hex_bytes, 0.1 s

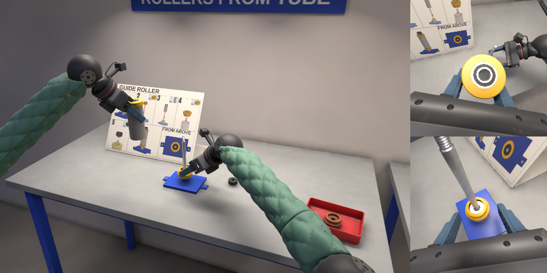R -57 563 944, -60 64 47, 62 0 78, 72. L -218 346 904, 49 77 42, 65 0 -76, 49. Base. Camera 633, 0 42 91, 100 1 0

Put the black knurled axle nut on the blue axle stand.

7D783474D8357B07865888028067FF800800800A4C800800800
